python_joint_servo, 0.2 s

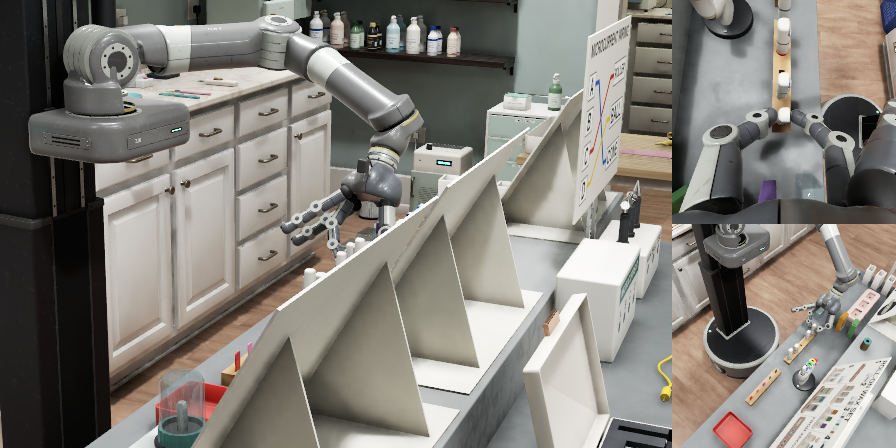R joints -66 87 -74 95 30 72 143, 600 27 926, -1 -61 -80, -100 -5 6, 15, tips 0 -21 176, 30 125 157, 0 18 179, -30 125 157. Torso joints 855. Camera 1469 -1715 1536, -44 85 -27, 88 47 2
arm.servo_j([-1.156, 1.514, -1.299, 1.661, 0.526, 1.257, 2.490])
arm.gripper.move(0.015)
arm.move_thumb(0.000, -0.021, 0.176)
arm.move_index(0.030, 0.125, 0.157)
arm.move_middle(0.000, 0.018, 0.179)
arm.move_ring(-0.030, 0.125, 0.157)
torso.move(0.855)

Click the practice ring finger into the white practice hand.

arm.gripper.move(0.000)
arm.move_thumb(0.000, -0.006, 0.169)
arm.move_index(0.030, 0.118, 0.163)
arm.move_middle(0.000, -0.007, 0.167)
arm.move_ring(-0.030, 0.118, 0.163)
